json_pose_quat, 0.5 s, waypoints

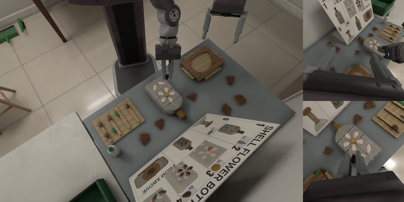R 440 127 102, 56 -10 -83, -19 -98 -1, 17. L 413 312 246, 72 -34 -60, -52 -84 -16, 94. Base. Camera 780 1 675, -39 6 -92, 20 98 -2
{"right": {"position": [0.440, 0.127, 0.102], "rotation": [0.024, 0.951, -0.090, 0.294], "gripper": 0.017}, "left": {"position": [0.413, 0.312, 0.246], "rotation": [0.050, 0.850, -0.282, 0.442], "gripper": 0.094}, "base": [0.000, 0.000, 0.000]}

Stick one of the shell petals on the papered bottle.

{"right": {"position": [0.481, 0.117, 0.070], "rotation": [0.025, 0.950, -0.102, 0.294], "gripper": 0.014}, "left": {"position": [0.413, 0.312, 0.245]}}
